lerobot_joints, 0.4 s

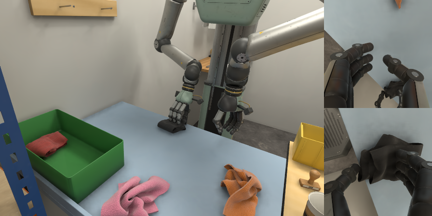R joints -9 26 -69 109 53 -66 25, 270 -85 30, 33 -2 -94, 94 -8 33, 69, tips 0 -45 145, 23 41 147, 0 42 146, -23 42 146. L joints 71 35 -115 113 -62 -29 -52, 350 154 108, 0 0 -100, 80 -60 0, 18, tips 0 18 145, 23 -17 147, 0 -17 146, -23 -17 147. Torso joints 939. Base. Camera 1044 293 506, -76 -48 -44, -55 83 5
{"right_j1.pos": -9.3, "right_j2.pos": 26.3, "right_j3.pos": -69.1, "right_j4.pos": 108.6, "right_j5.pos": 52.8, "right_j6.pos": -66.5, "right_j7.pos": 24.8, "right_grip.pos": 55, "right_thumb_x.pos": 0.0, "right_thumb_y.pos": -44.6, "right_thumb_z.pos": 145.2, "right_index_x.pos": 23.0, "right_index_y.pos": 41.2, "right_index_z.pos": 146.6, "right_middle_x.pos": 0.0, "right_middle_y.pos": 42.1, "right_middle_z.pos": 146.4, "right_ring_x.pos": -23.0, "right_ring_y.pos": 42.0, "right_ring_z.pos": 146.4, "left_j1.pos": 70.8, "left_j2.pos": 34.6, "left_j3.pos": -114.9, "left_j4.pos": 113.1, "left_j5.pos": -62.0, "left_j6.pos": -28.6, "left_j7.pos": -52.0, "left_grip.pos": 14, "left_thumb_x.pos": 0.0, "left_thumb_y.pos": 18.5, "left_thumb_z.pos": 145.2, "left_index_x.pos": 23.0, "left_index_y.pos": -17.2, "left_index_z.pos": 146.6, "left_middle_x.pos": 0.0, "left_middle_y.pos": -17.3, "left_middle_z.pos": 146.3, "left_ring_x.pos": -23.0, "left_ring_y.pos": -17.4, "left_ring_z.pos": 146.9, "t1.pos": 939.3, "forward.pos": 0.0, "left.pos": 0.0, "turn_left.pos": 0.0}

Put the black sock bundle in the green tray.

{"right_j1.pos": -8.6, "right_j2.pos": 26.4, "right_j3.pos": -72.8, "right_j4.pos": 107.9, "right_j5.pos": 58.2, "right_j6.pos": -63.6, "right_j7.pos": 23.1, "right_grip.pos": 44, "right_thumb_x.pos": 0.0, "right_thumb_y.pos": -37.4, "right_thumb_z.pos": 145.2, "right_index_x.pos": 23.0, "right_index_y.pos": 33.6, "right_index_z.pos": 146.6, "right_middle_x.pos": 0.0, "right_middle_y.pos": 34.5, "right_middle_z.pos": 146.4, "right_ring_x.pos": -23.0, "right_ring_y.pos": 34.4, "right_ring_z.pos": 146.4, "left_j1.pos": 70.8, "left_j2.pos": 34.6, "left_j3.pos": -114.9, "left_j4.pos": 113.1, "left_j5.pos": -62.0, "left_j6.pos": -28.6, "left_j7.pos": -52.0, "left_grip.pos": 14, "left_thumb_x.pos": 0.0, "left_thumb_y.pos": 18.7, "left_thumb_z.pos": 144.8, "left_index_x.pos": 23.0, "left_index_y.pos": -17.2, "left_index_z.pos": 146.7, "left_middle_x.pos": 0.0, "left_middle_y.pos": -17.2, "left_middle_z.pos": 146.3, "left_ring_x.pos": -23.0, "left_ring_y.pos": -17.4, "left_ring_z.pos": 147.0, "t1.pos": 939.3, "forward.pos": 0.0, "left.pos": 0.1, "turn_left.pos": 0.0}
